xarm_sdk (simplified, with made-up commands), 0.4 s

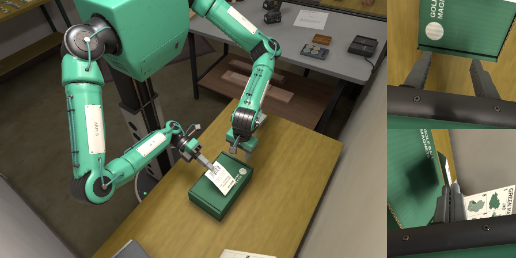R 445 -143 1017, 93 -2 -37, 37 0 93, 0. L 504 -22 1007, 0 -1 -100, -100 1 0, 55. Base. Camera 758 -548 1843, -45 48 -76, 79 61 -8
right.set_servo_cartesian([444.9, -143.2, 1017.3, 111.5, 0.6, 88.7])
right.set_gripper_position(1)
left.set_servo_cartesian([503.9, -22.1, 1006.9, 179.8, -0.3, -90.4])
left.set_gripper_position(427)
base.move(0.0, 0.0, 0.0)

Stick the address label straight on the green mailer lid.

right.set_servo_cartesian([443.8, -144.2, 1007.2, 111.5, 0.5, 88.8])
right.set_gripper_position(0)
left.set_servo_cartesian([503.9, -22.6, 1006.7, 179.8, -0.3, -90.4])
